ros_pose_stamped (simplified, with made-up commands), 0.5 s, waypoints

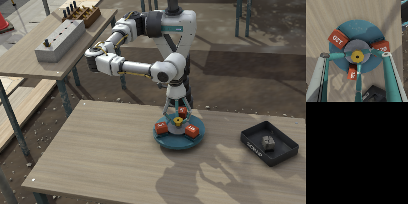R 503 101 96, 1 1 -100, -66 75 0, 33, tips 0 -22 197, 24 7 198, -13 17 198. Base. Camera 1722 388 1125, -77 -25 -59, -24 97 -9
pose: {position: {x: 0.5032, y: 0.1013, z: 0.0962}, orientation: {x: -0.355, y: 0.935, z: 0.003, w: 0.006}}
gripper: {position: 0.0329}
thumb: {thumb_x: 0.0000, thumb_y: -0.0221, thumb_z: 0.1974}
index: {index_x: 0.0243, index_y: 0.0069, index_z: 0.1981}
middle: {middle_x: -0.0128, middle_y: 0.0169, middle_z: 0.1981}
base: {forward: 0.0000, left: 0.0000, turn_left: 0.000}

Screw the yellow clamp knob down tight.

pose: {position: {x: 0.5024, y: 0.0988, z: 0.1116}, orientation: {x: -0.366, y: 0.931, z: 0.005, w: 0.006}}
gripper: {position: 0.0391}
thumb: {thumb_x: 0.0000, thumb_y: -0.0259, thumb_z: 0.1978}
index: {index_x: 0.0279, index_y: 0.0083, index_z: 0.1987}
middle: {middle_x: -0.0160, middle_y: 0.0187, middle_z: 0.1985}
base: {forward: 0.0000, left: -0.0002, turn_left: 0.000}
